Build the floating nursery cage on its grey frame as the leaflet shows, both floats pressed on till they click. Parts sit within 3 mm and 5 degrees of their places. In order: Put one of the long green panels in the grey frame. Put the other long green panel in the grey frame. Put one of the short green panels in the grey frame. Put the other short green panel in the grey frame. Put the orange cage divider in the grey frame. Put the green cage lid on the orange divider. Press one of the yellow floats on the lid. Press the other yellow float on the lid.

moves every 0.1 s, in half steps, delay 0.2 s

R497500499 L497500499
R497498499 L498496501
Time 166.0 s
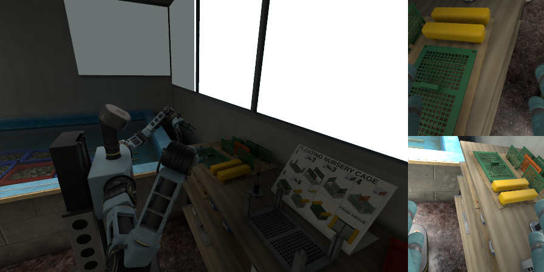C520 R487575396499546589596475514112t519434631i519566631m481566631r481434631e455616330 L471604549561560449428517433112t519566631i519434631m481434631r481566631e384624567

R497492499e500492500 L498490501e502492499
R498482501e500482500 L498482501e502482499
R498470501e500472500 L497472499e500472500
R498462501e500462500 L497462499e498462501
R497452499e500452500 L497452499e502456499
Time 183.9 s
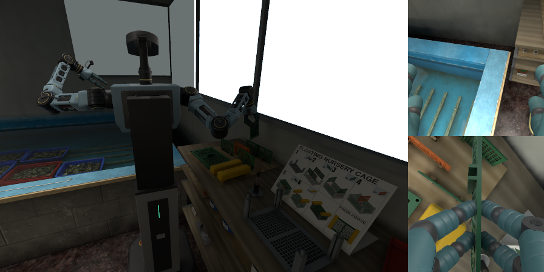C520 R579581528533594510586474456000t519495631i519510631m481507631r481493630e519571474 L324525576554560558562517424112t519566631i519434631m481434631r481566631e301546490

R486502402501552491500e438516469
R486502400501550491500e439514473
R486502400502550493500
R485500398505552494500
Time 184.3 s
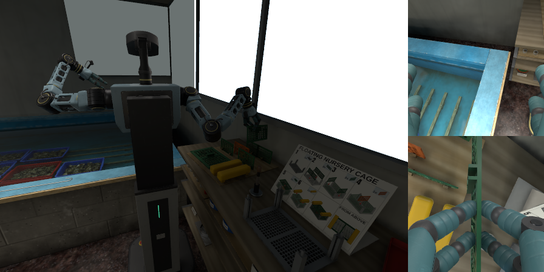C520 R577581512540592500568471433000t519495631i519510631m481508631r481493630e509574469 L324525576554560558562517424112t519566631i519434631m481434631r481566631e301546490

R487500397505552494500
R487500397505552494500e447508485
R486500395505552494500e450508488
R486500395505552496500e457506490
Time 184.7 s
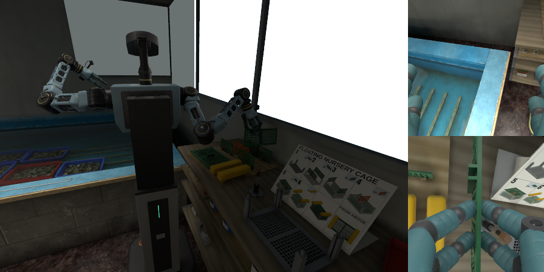C520 R575581496542590491545471416000t519495631i519510631m481508631r481493630e500575465 L324525576554560558562517424112t519566631i519434631m481434631r481566631e301546490

R486502395506552498500e462502491
R486502395506552498500e466500492
R486500395506550498500e470498492
R488500393508550498500e477496493
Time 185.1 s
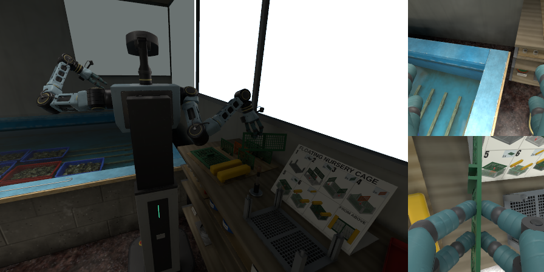C520 R572581478539590483519474405000t519495631i519510631m481507631r481493630e494576464 L324525576554560558562517424112t519566631i519434631m481434631r481566631e301545490

R488500393508550500500e481494491
R488500393508552500500e487492491
R486500393506552500500e489490491
R486500393506552498500e493488492
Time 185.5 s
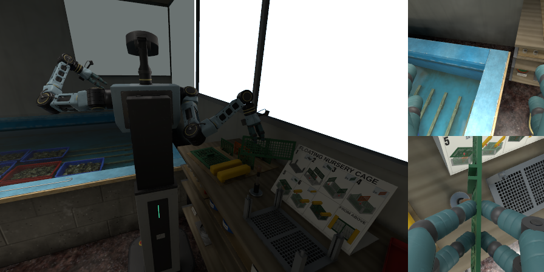C520 R570581461534591477491479403000t519495631i519510631m481507631r481493630e490575462 L324525576555560558562517424112t519566631i519434631m481434631r481566631e301546490

R486502393506552498500e495488491
R488504393506552498500e500486492
R488510393504552499500e502488493
R488516393503550497500
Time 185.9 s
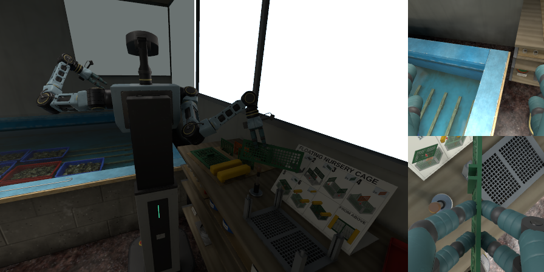C520 R567582443526592472463483409000t519495631i519510631m481507631r481493630e489573461 L324525576555560558562517424112t519566631i519434631m481434631r481566631e301546490

R488524393503552497500
R487532391503552495500
R487542391501552496500e508496500
R487552391500550494500e511498501
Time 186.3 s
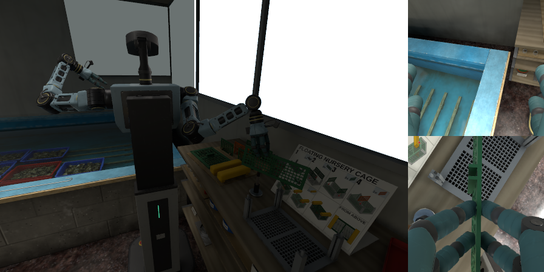C520 R565585425519593468438486423000t519495631i519510631m481507631r481493630e490571460 L324525576555560558562517424112t519566631i519434631m481434631r481566631e301546490

R486562393498550492500e505490494
R486566395498548492500
R488562407496544493500
R488554422496536493500
